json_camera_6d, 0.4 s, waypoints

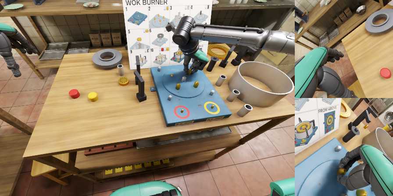R 192 -124 577, -4 64 77, 90 -31 30, 11, tips 14 33 124, 24 58 125, 6 59 125, -10 42 56, -22 42 51. L -380 -117 393, -3 63 78, 18 77 -61, 96, tips 15 12 123, 21 -106 124, 4 -106 125, -13 -107 122, -28 -104 102. Base. Head -10 42. Camera 422, 3 -63 -78
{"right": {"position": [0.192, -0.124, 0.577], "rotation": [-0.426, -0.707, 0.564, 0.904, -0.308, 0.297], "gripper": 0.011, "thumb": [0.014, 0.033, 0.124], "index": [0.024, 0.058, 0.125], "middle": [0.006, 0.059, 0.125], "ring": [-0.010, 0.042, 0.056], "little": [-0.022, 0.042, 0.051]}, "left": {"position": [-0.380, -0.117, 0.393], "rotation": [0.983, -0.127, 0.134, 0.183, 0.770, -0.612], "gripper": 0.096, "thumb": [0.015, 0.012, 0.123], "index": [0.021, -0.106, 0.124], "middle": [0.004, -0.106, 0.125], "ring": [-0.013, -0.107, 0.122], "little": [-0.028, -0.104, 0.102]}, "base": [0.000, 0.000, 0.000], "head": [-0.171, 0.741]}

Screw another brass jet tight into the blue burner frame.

{"right": {"position": [0.191, -0.125, 0.577], "rotation": [0.402, -0.693, 0.598, 0.915, 0.327, -0.236], "gripper": 0.000, "thumb": [0.018, 0.045, 0.120], "index": [0.023, 0.051, 0.123], "middle": [0.006, 0.053, 0.122], "ring": [-0.011, 0.042, 0.056], "little": [-0.021, 0.041, 0.051]}, "left": {"position": [-0.380, -0.117, 0.393], "rotation": [0.983, -0.128, 0.133, 0.183, 0.769, -0.612], "gripper": 0.096, "thumb": [0.015, 0.012, 0.123], "index": [0.021, -0.106, 0.124], "middle": [0.004, -0.106, 0.125], "ring": [-0.013, -0.107, 0.122], "little": [-0.028, -0.104, 0.102]}, "base": [0.000, 0.000, 0.000], "head": [-0.171, 0.741]}
